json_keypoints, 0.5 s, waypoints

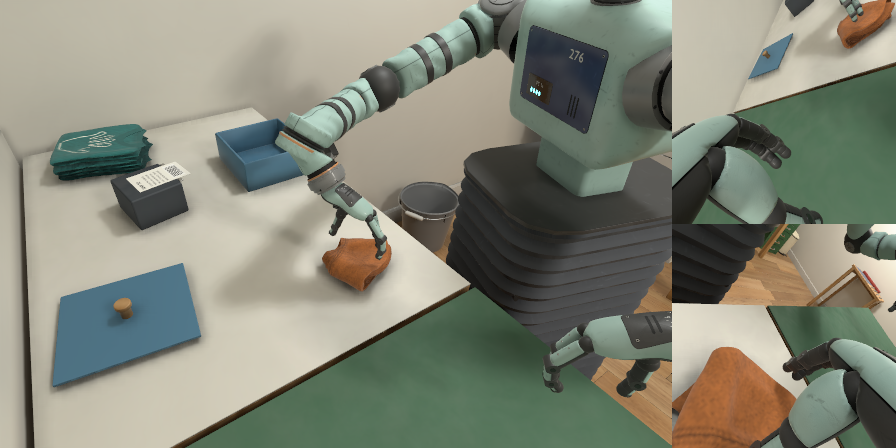R 470 60 869, 0 0 -100, -68 73 0, 81, tips 13 -11 103, 18 88 105, 3 90 105. L 329 431 953, 0 0 -100, -91 42 0, 53, tips 12 -6 105, 18 -72 105, 3 -72 105. Base. Camera 637 601 1335, -19 -77 -60, -97 24 0
{"right": {"points": [469.4, 59.9, 989.5, 503.9, 23.2, 869.5, 435.2, 96.6, 869.4], "thumb": [13.0, -10.7, 103.2], "index": [17.9, 87.7, 104.7], "middle": [3.3, 89.7, 105.1]}, "left": {"points": [329.2, 431.1, 1073.1, 296.2, 446.6, 953.1, 362.3, 415.8, 953.1], "thumb": [12.3, -6.5, 104.7], "index": [18.0, -72.1, 105.3], "middle": [3.4, -71.9, 105.3]}, "base": [0.0, 0.0, 0.000]}

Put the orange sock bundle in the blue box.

{"right": {"points": [468.4, 55.8, 938.0, 502.8, 18.9, 818.1, 434.2, 92.5, 817.9], "thumb": [12.8, -11.4, 102.7], "index": [18.0, 89.0, 104.3], "middle": [3.3, 89.2, 105.1]}, "left": {"points": [329.3, 431.2, 1073.0, 296.4, 446.6, 953.0, 362.4, 415.8, 953.0], "thumb": [12.3, -6.4, 104.7], "index": [17.8, -71.9, 105.9], "middle": [3.3, -71.9, 105.3]}}
